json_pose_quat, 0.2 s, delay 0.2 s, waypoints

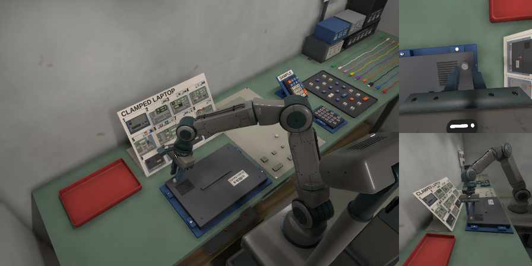R 450 338 81, -2 31 -95, 100 6 0, 25. Base. Camera -131 597 986, 58 -37 -73, -56 -83 -2
{"arm": {"position": [0.450, 0.338, 0.081], "rotation": [0.114, -0.677, -0.719, -0.107], "gripper": 0.025}, "base": [0.000, 0.000, 0.000]}

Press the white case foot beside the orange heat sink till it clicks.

{"arm": {"position": [0.448, 0.338, 0.074], "rotation": [0.117, -0.715, -0.677, -0.127]}, "base": [0.000, 0.000, 0.001]}
